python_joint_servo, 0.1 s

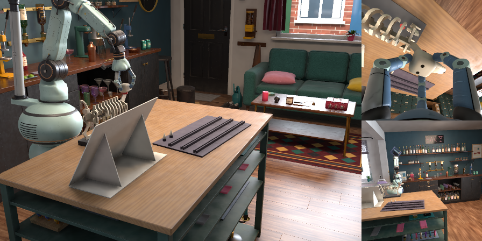R joints 82 8 120 13 48 -91, 78 -397 226, 9 -6 -99, 100 1 9, 50, tips 0 -31 146, 30 17 147, -29 17 146. Torso joints 307. Base. Camera -1505 -1522 683, 85 42 -32, 45 -89 0
arm.servo_j([1.434, 0.131, 2.093, 0.232, 0.841, -1.587])
arm.gripper.move(0.050)
arm.move_thumb(0.000, -0.031, 0.146)
arm.move_index(0.030, 0.017, 0.147)
arm.move_middle(-0.029, 0.017, 0.146)
torso.move(0.307)
base.move(0.000, 0.000, 0.000)

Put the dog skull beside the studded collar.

arm.servo_j([1.434, 0.133, 2.093, 0.231, 0.839, -1.586])
arm.gripper.move(0.060)
arm.move_thumb(0.000, -0.040, 0.146)
arm.move_index(0.036, 0.021, 0.147)
arm.move_middle(-0.035, 0.020, 0.146)
